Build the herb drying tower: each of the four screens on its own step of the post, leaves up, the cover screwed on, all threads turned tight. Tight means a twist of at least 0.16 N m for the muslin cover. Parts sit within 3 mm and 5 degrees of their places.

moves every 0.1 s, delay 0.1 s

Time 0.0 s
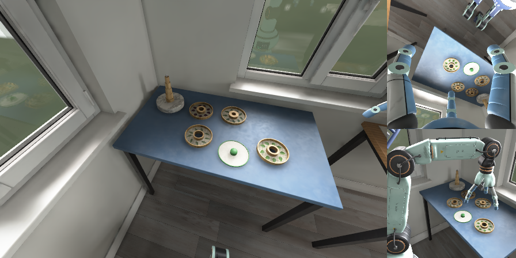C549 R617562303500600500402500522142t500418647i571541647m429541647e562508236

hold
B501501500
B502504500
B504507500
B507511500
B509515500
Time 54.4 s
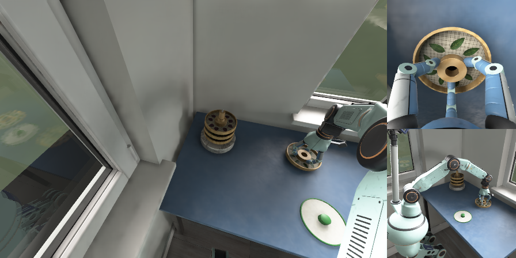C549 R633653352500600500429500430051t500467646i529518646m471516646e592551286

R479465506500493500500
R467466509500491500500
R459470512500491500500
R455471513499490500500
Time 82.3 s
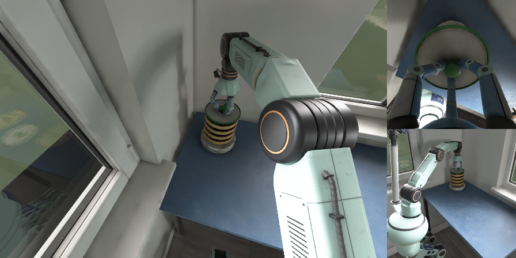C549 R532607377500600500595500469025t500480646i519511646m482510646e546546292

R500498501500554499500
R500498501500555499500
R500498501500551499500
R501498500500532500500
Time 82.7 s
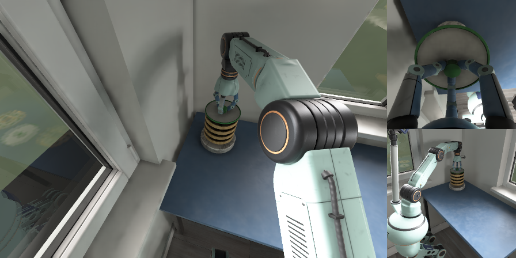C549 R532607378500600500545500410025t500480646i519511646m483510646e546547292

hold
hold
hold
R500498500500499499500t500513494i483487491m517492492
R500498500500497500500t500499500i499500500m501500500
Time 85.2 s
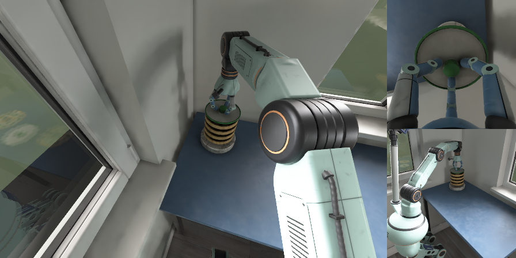C549 R533606378500600500438500579042t500471646i525514647m474515647e546546292

R500500500500446501500
R500500500500446500500
R500500500500446500500
R500500500500445500500
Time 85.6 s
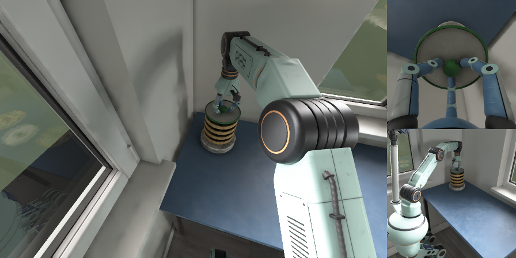C549 R533606378500600500400500499042t500471646i525514647m474515647e546546292

R500500500500445500500
R499500500500446500500
R500500500500446500500
R500500500500447500500
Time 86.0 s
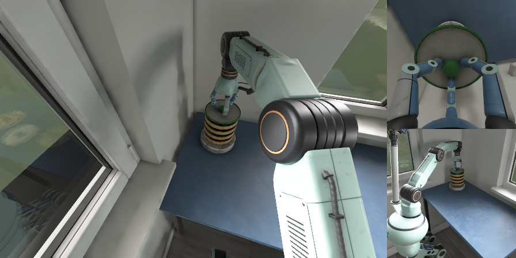C549 R532606378500600500426500433042t500471646i525514647m474515647e546546292

R500500500500447500500
R500500500500450500500
R500500500500468500500
R500500500500489500500
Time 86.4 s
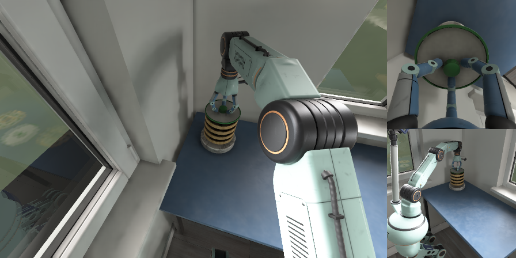C549 R532606378500600500491500400042t500471646i525514647m474515647e546546292

hold
hold
Rt500504501i495497500m505497500
hold
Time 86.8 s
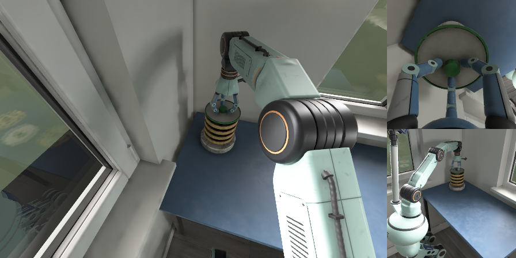C549 R532606378500600500495500400041t500472647i524514647m475514647e546546292

R500499500500502500500t500505500i495497500m505497500
R500499500500504500500t500506500i495497500m505497500
R500500500500509500500t500506500i499500500m505497500
R500500500500517500500t500501499m503498499
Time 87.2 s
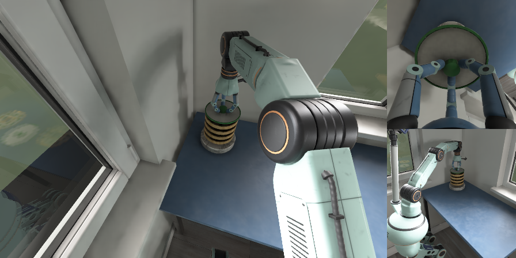C549 R532606378500600500488500401031t500477648i521512648m480512648e546546292

R500501500500533500500t500510495i485492493m513492493
R500501500500547500500t500518491i475486486m522486487
R500500500500553500500t500521490i472485483m524485484
R500499500500554500500
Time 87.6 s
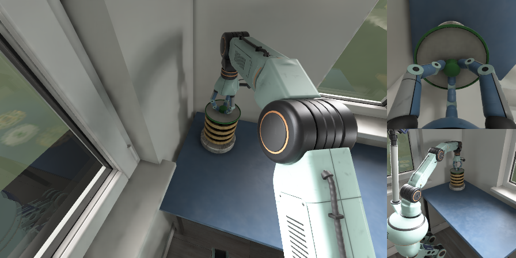C549 R532607378500600500432500427027t500479646i520510647m483511646e546546292

R500498500500553500500t500522489i470485481m526484483
R500498499500553500500t500524487i467484478m528483480
R500498499500554499500t500525486i466483476m529482479
R500498499500555499500
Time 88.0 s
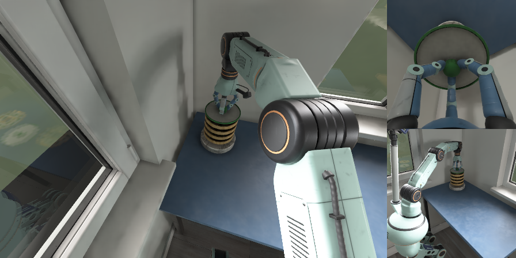C549 R533607378500600500400500498026t500479646i519510647m483510646e546546292

R500498499500555500500
R499498499500554500500
R499498499500554500500
R499498499500554500500
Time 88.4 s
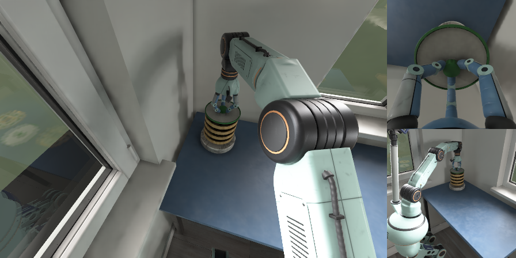C549 R533607378500600500430500571026t500479646i519510646m483510646e546546292

R499498499500555500500
R499498500500554500500
R499498500500554500500
R498498500500553500500
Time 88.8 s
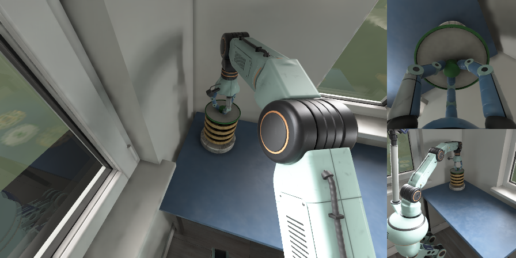C549 R533607378500600500504500600026t500479646i519510646m482510646e546547292

R498498500501554500500
R499498500501555500500
R499498500500554500500
R499498501500554500500
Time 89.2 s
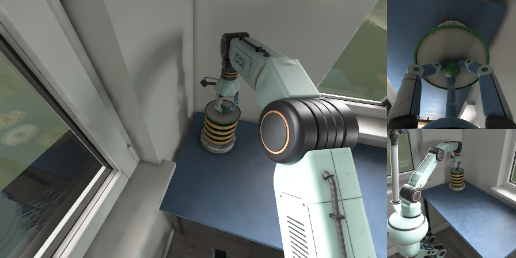C549 R533607377500600499582500558025t500479646i518511646m482510646e546547292

R499498501501555500500
R499498501501555500500i468482477m531484478
R499498501501555500500
R499498501501554499500
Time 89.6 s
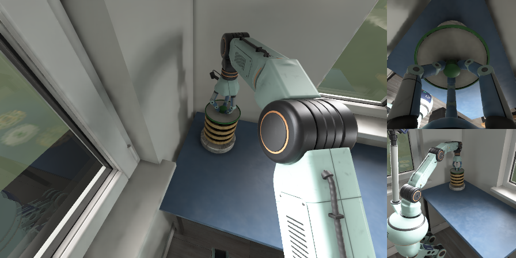C549 R533607377500600500599500490025t500480646i519511646m482510646e546546292

R500498501500554499500
R500498501500554500500
R500498501501554500500
R500498501501551499500
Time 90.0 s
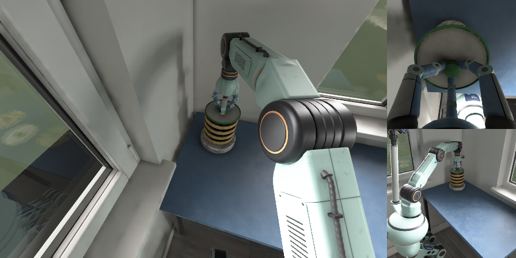C549 R532607377499600500561500421025t500480646i519511646m483510646e546546292

R500498501500533499500
hold
hold
hold
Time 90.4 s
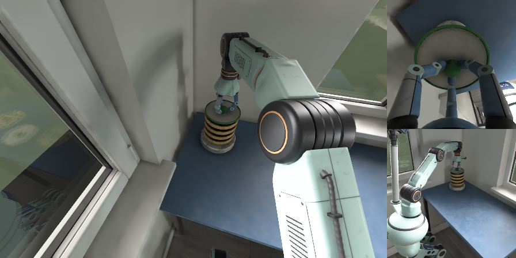C549 R532607378500600499536499407025t500480645i519511647m483511646e546547292

R501498500501499500500t500513494i482490490m517490491
R501497500501497500500t500501500i499500500m501500500
R500497500500492500500t500498500i502501500m498501500
R500498500500485500500t500496500i503502500m497502500
R500499500500470500500t500494499i505502499m495503499
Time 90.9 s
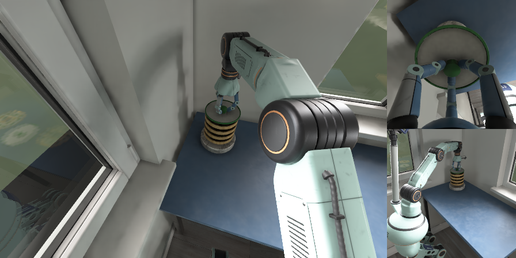C549 R532607378500600500544500410031t500477646i521513647m480512647e546546292

R500500500500456500500t500493500i505502499m495503499
R500501500500449500500t500496501i503501500m496502500
R500501500500448500500
R500500500500447500500
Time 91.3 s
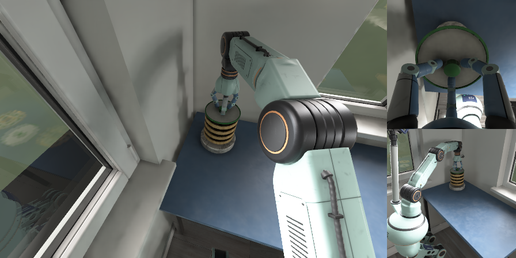C549 R532607378500600500590500455042t500471646i526515647m475514646e546546292

R500500500500448500500
R500500500500449500500
R501500500500449501500
R501500500499448501500
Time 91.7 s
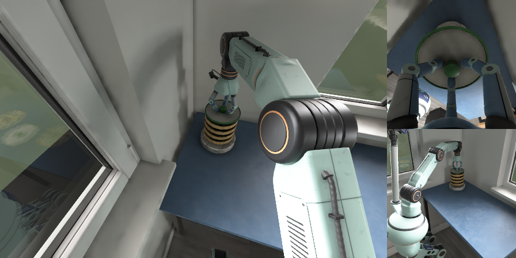C549 R532607378500600500595500533042t500471647i526515647m475515646e546546292

R500500500500448500500
R499500500500448500500
R500500499500448500500
R500500500500447500500
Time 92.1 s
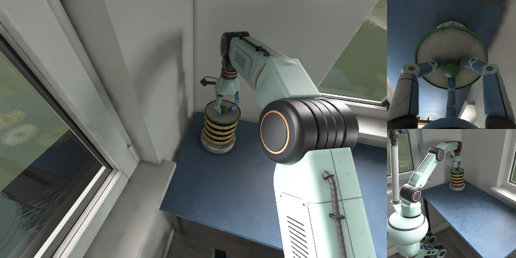C549 R532607378500600500544500590042t500471647i526514647m475515646e546546292

R500500500500448500500
R500500500499448500500
R500500500499451500500
R500500500500470500500
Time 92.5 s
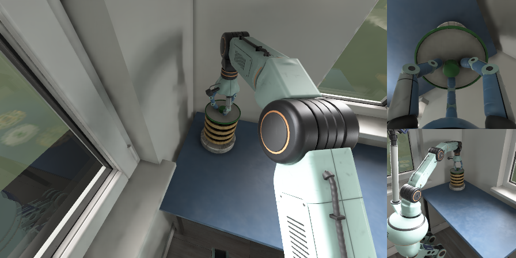C549 R532607378500600500460500592042t500471647i526514647m475515646e546547292

R500500500
R500500500500499500500
hold
Rt500505500i495497500m504498500
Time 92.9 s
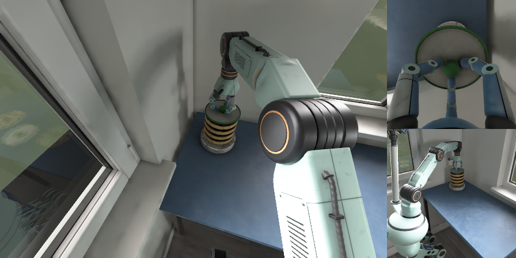C549 R532607378500600500452500588042t500471647i526514647m475515646e546546292

hold
Rt500505500i495497500m504498500
R500500500500501500500t500505500i495497500m504498500
R500500500500503500500t500503500i495497500m504498500
